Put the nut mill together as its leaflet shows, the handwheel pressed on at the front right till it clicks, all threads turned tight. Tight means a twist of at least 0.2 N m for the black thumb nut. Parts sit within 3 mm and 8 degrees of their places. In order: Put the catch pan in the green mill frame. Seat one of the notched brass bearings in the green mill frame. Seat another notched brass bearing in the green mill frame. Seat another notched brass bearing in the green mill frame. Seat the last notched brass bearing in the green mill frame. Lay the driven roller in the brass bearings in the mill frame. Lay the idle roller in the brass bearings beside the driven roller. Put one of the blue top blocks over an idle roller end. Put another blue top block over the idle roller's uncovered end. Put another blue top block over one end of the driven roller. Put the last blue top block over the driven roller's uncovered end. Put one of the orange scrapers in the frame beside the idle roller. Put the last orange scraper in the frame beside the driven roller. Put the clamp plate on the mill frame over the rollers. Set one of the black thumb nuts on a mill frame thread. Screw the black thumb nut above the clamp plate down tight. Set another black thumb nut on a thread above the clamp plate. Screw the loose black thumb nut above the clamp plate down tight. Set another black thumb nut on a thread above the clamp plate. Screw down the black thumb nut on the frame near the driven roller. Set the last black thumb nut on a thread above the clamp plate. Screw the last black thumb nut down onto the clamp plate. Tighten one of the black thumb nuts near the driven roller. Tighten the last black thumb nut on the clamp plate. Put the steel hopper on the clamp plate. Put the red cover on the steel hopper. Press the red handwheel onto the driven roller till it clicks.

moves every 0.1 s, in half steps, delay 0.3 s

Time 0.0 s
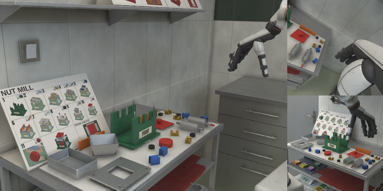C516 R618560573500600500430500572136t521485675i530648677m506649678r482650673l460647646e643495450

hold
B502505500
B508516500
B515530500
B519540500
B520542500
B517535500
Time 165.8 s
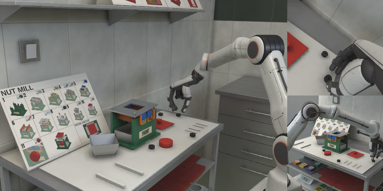C516 R549621615499600501418499558030t521541677i533592678m508592678r486557594l470555585e606528504

hold
R501500498
Rt500499500
hold
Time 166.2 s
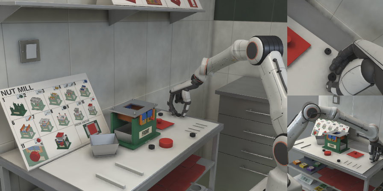C516 R549626614499600500419499558030t521541677i533592678m508592678r486557594l470555585e606529504

R501490498
R501470496
R489450483
R468438459
R451438435
R442438424
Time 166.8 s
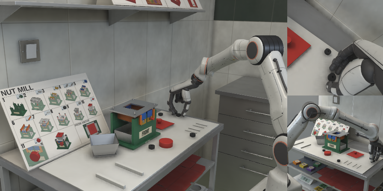C516 R549623614499600500419499558031t521540677i533592678m508592678r486557594l470555585e606527502

R436438417
R435440415
R435442415
R437444416
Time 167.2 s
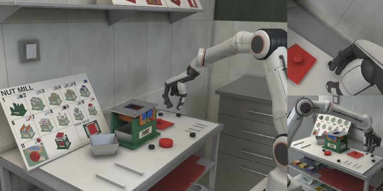C516 R538610600499600501419499559031t521540677i533592678m508592678r486557594l470555585e605520489

R437444416
R436442417
R435442415499498502500
R435446415
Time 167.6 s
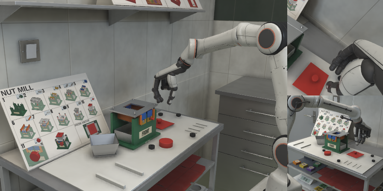C516 R524598582499600501419499559031t521540677i533592678m508592678r486557594l470555585e606515477

R437454416
R437466416
R447488428
R466514454
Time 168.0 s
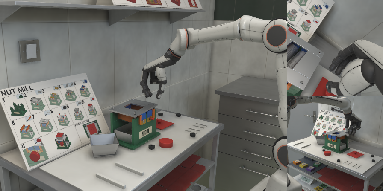C516 R509586564499600502419498558031t521540677i533592678m508592678r486557594l470555585e607513468

R484524479
R496514492
hold
hold
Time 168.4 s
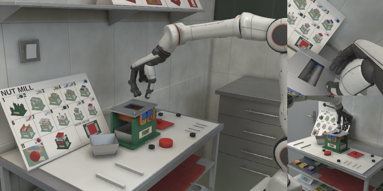C516 R500586551499600502419499558031t521540677i533592678m508592678r486557594l470555585e606513466

hold
hold
R503506503499500502500
R504514506
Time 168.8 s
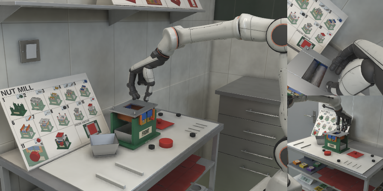C516 R499586551499600501418498558031t521540677i533592678m508592678r486557594l470555585e606513465

R502516505
R502510501
R503504499
R505504498
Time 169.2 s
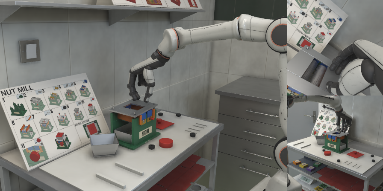C516 R499589552498600501418498558031t521540677i533592678m508592678r486557594l470555585e606513466

R505506498m501501499
R505508498
hold
R503510499
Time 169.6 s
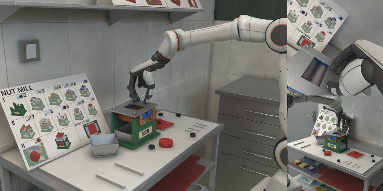C516 R499589552498600501418498558030t521541676i533592678m509592678r486557594l470555585e606513466

Rt500497501
R502510501
hold
Rt500497501
Rt500496501
hold
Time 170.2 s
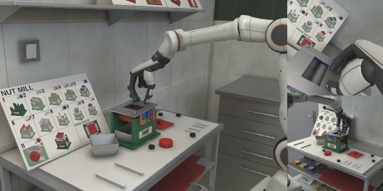C516 R500590552498600501418498558030t522542676i533592678m509593677r486557594l470555585e606513466

hold
R503508499
R503506497
R506504496t499495501
Rt499496501
R505496498t500501500
R508496496t500503499
R508498496
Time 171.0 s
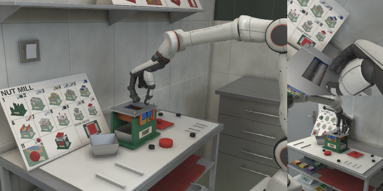C516 R500590551498600501418498558034t521538677i533592678m509593677r486557594l470555585e606513466

hold
R503500499
hold
R503498499
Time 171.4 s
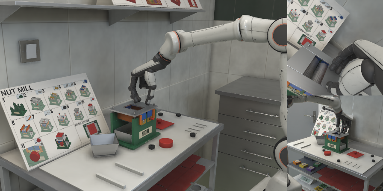C516 R501590551498600501418498558031t521540676i533592678m509593677r486557594l470555585e607512465

hold
R504494499
R510478508500494500500
R520462522500486500500
R542476554500478500500
R562502580500470500500
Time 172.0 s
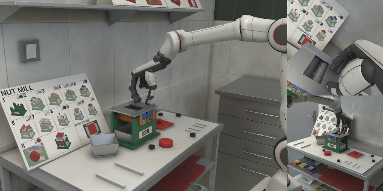C516 R502589551498600501417498556031t521540676i533592678m509593677r486557594l470555585e607512465

R572530594498470499500
R572542596498474499500
R572552594500474500500
R571552592500476500500
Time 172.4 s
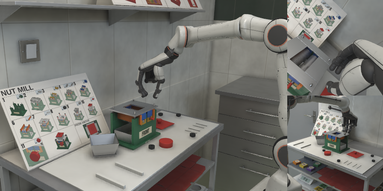C516 R513588566498600501408498539031t521540676i533592678m509593677r486557594l470555585e606514473

R572554590501476498500
R571554592501476498500
R568554588501476498500
R570554589501476498500
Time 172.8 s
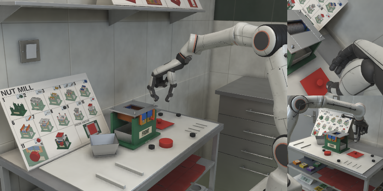C516 R528599586498600500402498521031t521540676i533592678m509593677r486557594l470555585e604521491

R567558586501476498500
R561556577500478500500
R547552559500482500500
R529542536501488498500
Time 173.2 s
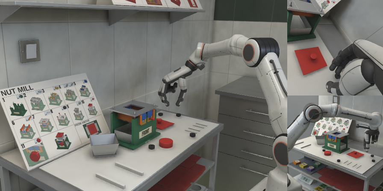C516 R542611606499600500400499502031t521540676i533592678m509593677r486557594l470555585e604535511

R512522515501494498500
hold
hold
hold
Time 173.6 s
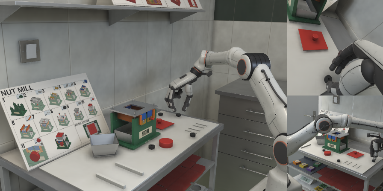C516 R549621615499600499400499492031t521540676i533592678m509593677r486557594l470555585e605548523

hold
hold
hold
hold
hold
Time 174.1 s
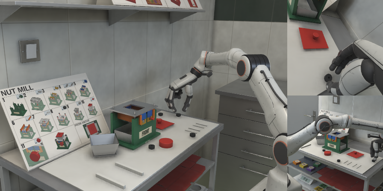C516 R549620615499600500400499492031t521540676i533592678m509593677r486557594l470555585e605547523

R498510495
R498522495
R498528495
R501526498
R501516498
hold
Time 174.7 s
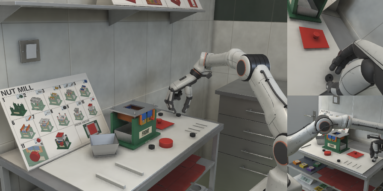C516 R549624615499600499400499492031t521540676i533592678m509593677r486557594l470555585e605548523

hold
Rt500502500i500497500m499498500
Rt500504500i500495500m499496500
hold
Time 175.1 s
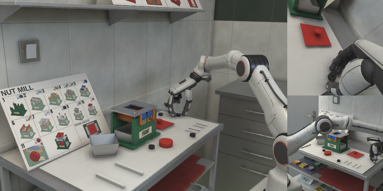C516 R549626615499600500400499492031t521540676i533592678m509593677r486557594l470555585e605548523

Rt500505500i500495500m500496501
Rt500505500i500495500m500496501
Rt500506500i500495500m500496500
Rt500507500i500495500m500494500
Rt500508499i500495500m500494500
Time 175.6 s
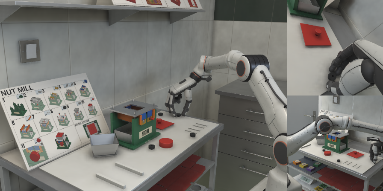C516 R549626615500600500400500492024t521542677i533587678m509589678r486557594l470555585e605548523

Rt500504499i500499500
Rt500506498i500498499m500499499
Rt500510498i499496499m500498499r500500499l501500499
Rt501514497i499494498m500497498r500500496l501501497
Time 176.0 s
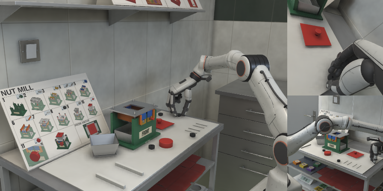C516 R549626615500600500400500492017t521544678i534582679m509582679r486557594l470555585e605548523

R499496497t501516496i499494498m500495498l501501496
R499476497i499494498r500500496l501501496
R498446495500498500500i499493498r500500496l501501496
R492410487502496501500t501513497r500500496
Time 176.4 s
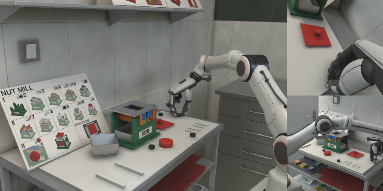C516 R549626615500600500400500492016t521545678i534582678m509582678r486557592l470556583e605548523

R479390475500494500500r500501496l500501497
R463390457500492500500r500501496l500501497
R445404440500492500500
R431424426498492499500t502513496r500501496l500501497
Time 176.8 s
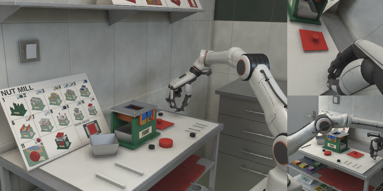C516 R547613613499600500400499490015t521546677i535582679m509582678r486557587l470557578e604545520

R420442416498492499500
R415460412498492499500m500494497r500501497l500501497
R412468409500494500500r499502498
R412474409499494502500
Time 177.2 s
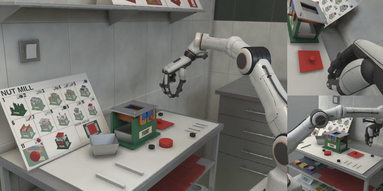C516 R535594600499600500401499484015t521546677i535582679m509582678r486558582l469559574e599536511

R414474407499492502500
R413472407499492502500t502513497r500502499
R414472409499494502500
R416474410499494502500
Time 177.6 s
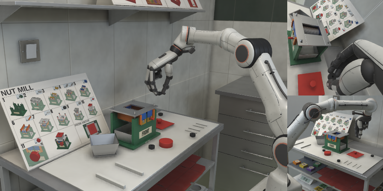C516 R515588581500600500402500479015t521546677i535582679m509582678r486560580l469559572e594529500

R413474407499492502500
R414478409499492502500
R414480409499494502500
R416492410499494502500
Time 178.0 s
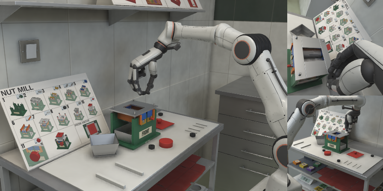C516 R496582561500600500403500474015t522546677i535582679m509582678r486561579l469559572e589526492

R418504415499492502500
R441524440499492502500
R468536465
R491526488
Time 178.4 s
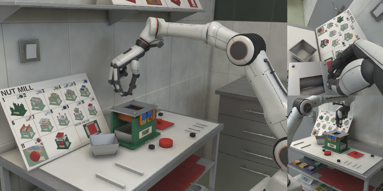C516 R478580542501600500405501469015t522546677i535582679m509582678r486561579l469559572e582527487

hold
hold
hold
hold
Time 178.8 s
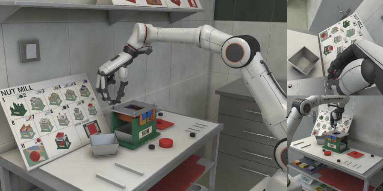C516 R471586535501600500406501467015t522546677i535582679m509582678r486561579l469559572e580527485

hold
Rt502513497i498492497m499495498
R506500502
hold
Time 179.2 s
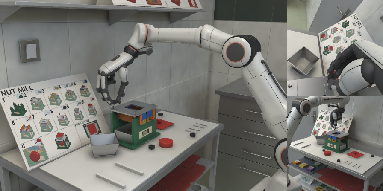C516 R471586535500600500406500467015t522546677i535582679m509582678r486561579l469559572e580527485

hold
hold
R500500500
R497502501
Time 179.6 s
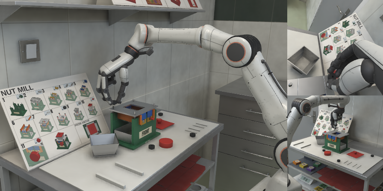C516 R471586535500600500406500467015t522546677i534582678m508582678r486561579l469559572e581527485

R497504503499498497500
R499502504499500497500
R499502502498508499500
R502502501500516500500
R504502499500520500500
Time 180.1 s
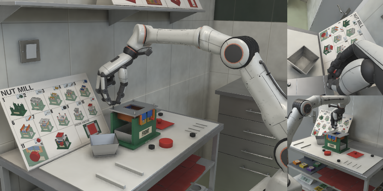C516 R470587536501600499406501466015t522546677i534582678m508582678r486561579l469559572e579529487

R505498498500520500500
R503498497500520500500
R503498499502520501500
R503500499501520503500
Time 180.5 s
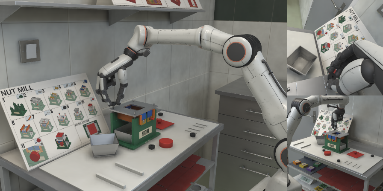C516 R470588536502600498402501479015t522546677i534582678m508582678r486561579l469559572e581526484

R501498498501520503500
R500498500502520501500
R502498501500518500500
R504500501500518500500
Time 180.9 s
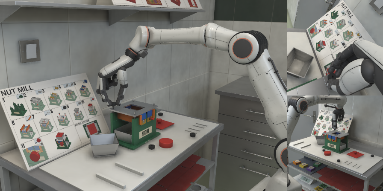C516 R470588536501600498400501495015t522546678i534582678m508582678r486561579l469559572e584523480

R504500501502520501500
R503502499502520501500
R503502499502518501500
hold
